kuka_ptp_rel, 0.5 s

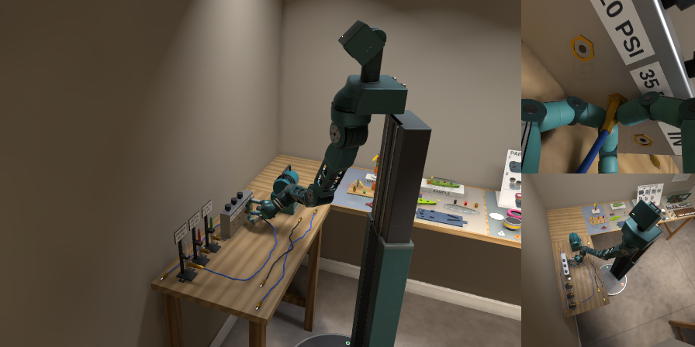R joints 69 19 53 54 -78 -19, 416 -387 893, 82 -39 -41, -19 -87 45, 9, tips 0 -11 135, 16 9 133, -7 4 135. Torso joints 805. Base. Camera 417 1358 1930, -3 -90 -43, -100 3 1

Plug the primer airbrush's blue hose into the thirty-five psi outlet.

PTP_REL {A1 0.85, A2 -1.29, A3 2.34, A4 0.42, A5 -1.08, A6 -0.31}
GRIP(13.4)
